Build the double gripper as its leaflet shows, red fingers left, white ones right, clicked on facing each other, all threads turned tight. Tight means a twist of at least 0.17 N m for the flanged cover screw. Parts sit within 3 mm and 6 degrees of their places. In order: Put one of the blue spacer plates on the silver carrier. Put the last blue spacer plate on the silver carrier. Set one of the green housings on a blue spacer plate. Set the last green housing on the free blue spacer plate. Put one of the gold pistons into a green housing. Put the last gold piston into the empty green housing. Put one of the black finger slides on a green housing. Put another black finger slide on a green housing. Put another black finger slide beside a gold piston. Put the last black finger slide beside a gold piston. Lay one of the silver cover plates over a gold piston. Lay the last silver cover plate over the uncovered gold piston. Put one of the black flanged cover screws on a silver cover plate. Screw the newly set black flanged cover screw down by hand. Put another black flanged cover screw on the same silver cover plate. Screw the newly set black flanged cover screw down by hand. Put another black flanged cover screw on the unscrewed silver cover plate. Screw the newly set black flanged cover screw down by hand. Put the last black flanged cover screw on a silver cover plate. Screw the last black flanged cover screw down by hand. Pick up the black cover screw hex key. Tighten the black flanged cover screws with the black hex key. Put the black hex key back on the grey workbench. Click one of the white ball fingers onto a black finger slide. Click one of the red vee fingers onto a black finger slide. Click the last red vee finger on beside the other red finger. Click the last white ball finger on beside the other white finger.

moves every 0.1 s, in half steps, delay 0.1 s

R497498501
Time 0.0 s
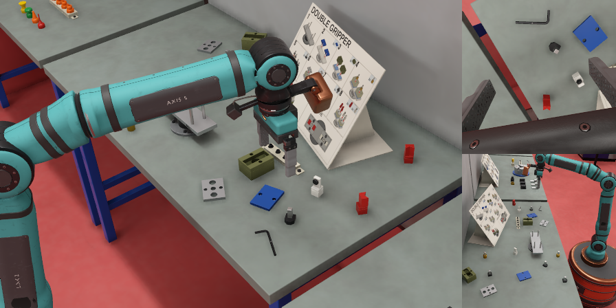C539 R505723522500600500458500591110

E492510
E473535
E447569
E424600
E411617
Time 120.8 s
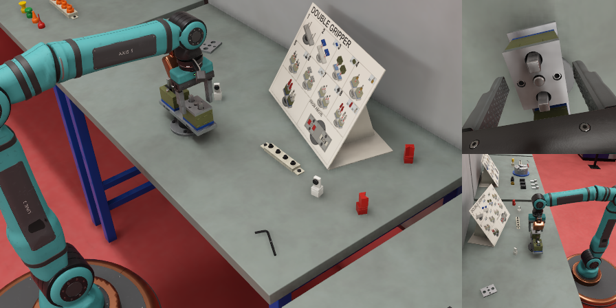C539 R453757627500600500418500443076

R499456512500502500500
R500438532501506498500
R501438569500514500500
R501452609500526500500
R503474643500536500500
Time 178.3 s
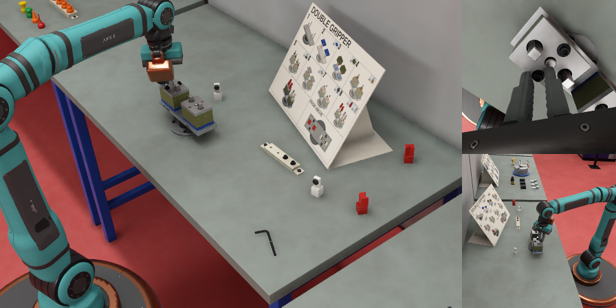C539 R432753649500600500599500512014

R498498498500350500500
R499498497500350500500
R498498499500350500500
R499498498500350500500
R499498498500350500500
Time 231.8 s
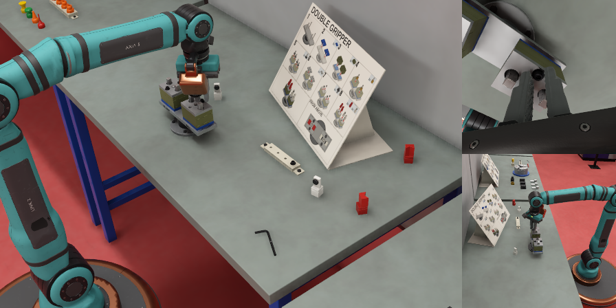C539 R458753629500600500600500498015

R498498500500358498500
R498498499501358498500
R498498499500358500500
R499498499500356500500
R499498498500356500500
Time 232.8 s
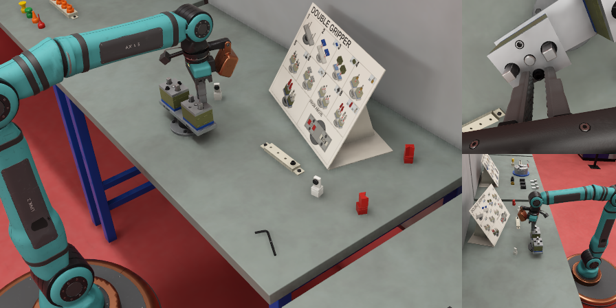C539 R457753630500600499461500592015

R498498499503436499500
hold
hold
hold
hold
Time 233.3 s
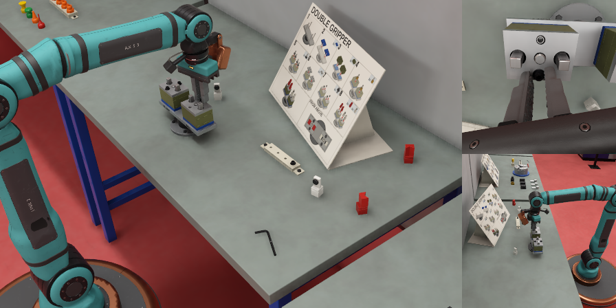C539 R457753630500600500423500564015

R499496498500500500485
hold
hold
hold
R499498498500518500500
R499498498500558500500
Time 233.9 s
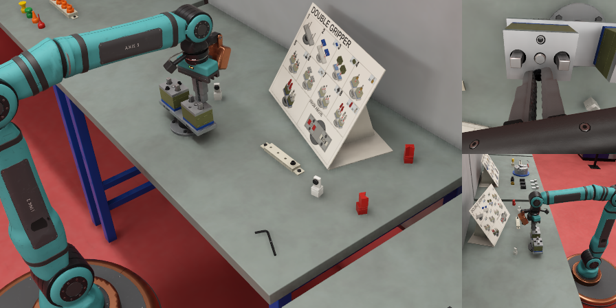C539 R457753630500600500423500564008

R499498498500600500500
R499498499500628500500
R498498499500638500500
R498498499500642500500
R498498500500642500500
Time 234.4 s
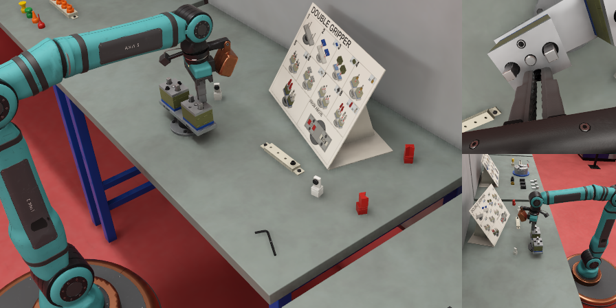C539 R457753630500600501475499597008

R498498498500642500500
R500498498500642500500
R499496498500642500500
R499496498498642501500
R499496499499642501500
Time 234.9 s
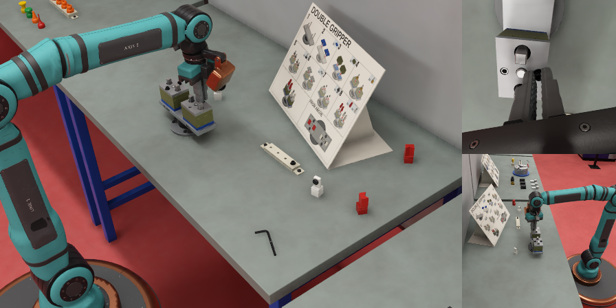C539 R457753630501600500567499574008

R498496499499644502500
R498496499500644500500
R498496500500644500500
R500496500500642500500
R500496500502626500500
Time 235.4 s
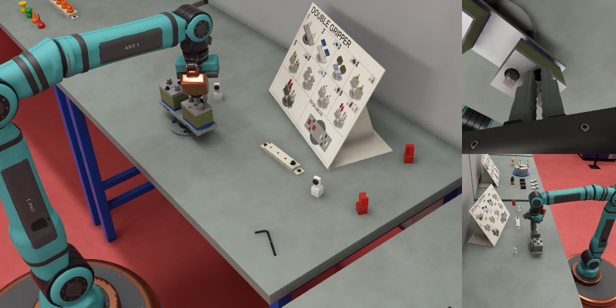C539 R457753630500600500599500483008

R499496498502584499500
R499496498502544499500
hold
R499496499500504500500
hold
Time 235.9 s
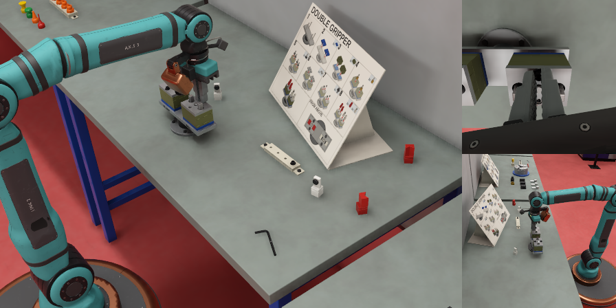C539 R457753630500600500574500433008

R499496499500500500510
R499496499500500500507
hold
hold
hold
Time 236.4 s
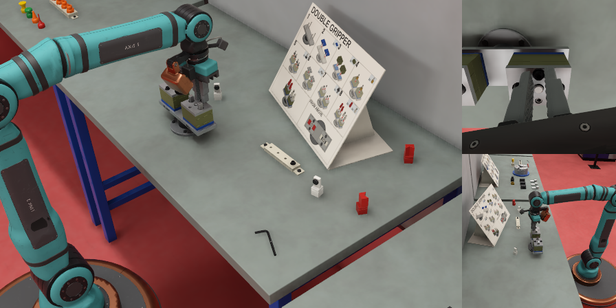C539 R457753630500600500574500432015

R499484499
R500464497500498500500
R513452488500486500500
R531454474500468500511
R555468456500440500500
R570484443500412500500
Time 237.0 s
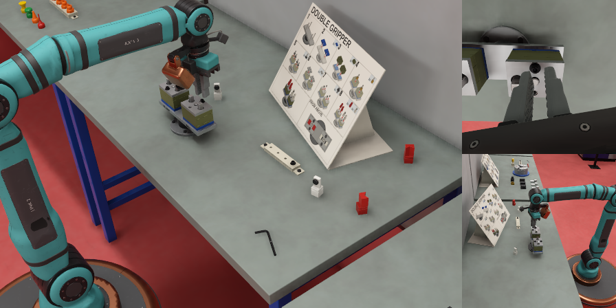C539 R459747628500600500578500437020

R580498436500392500500
R582508431499382498500
R583514433499378498500
R582516431500378498500
R583520431500378498500
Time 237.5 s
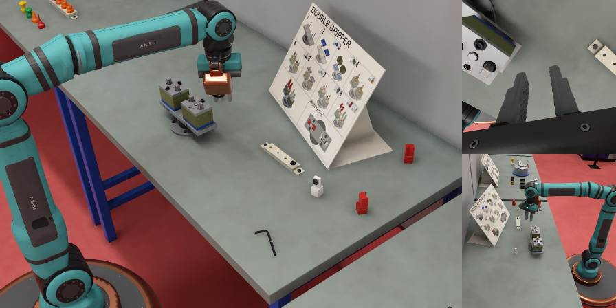C539 R475747616499600500600501502026

R582524432500378498500
R581524432499378497500
R580524433499378497500
R582526433498378499500
R582528433499378498500
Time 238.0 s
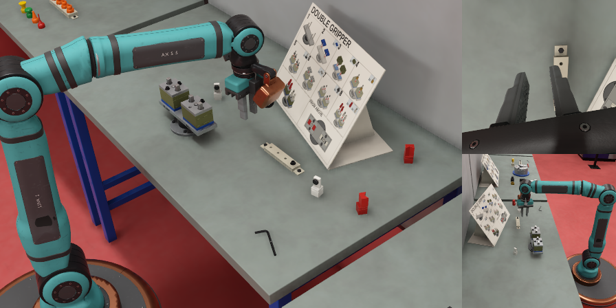C539 R491751603500600500565500576026

R580530434499380498500
R578532436499380498500
R576538438500380498500
R572546440500382498500
R559550452500404500500
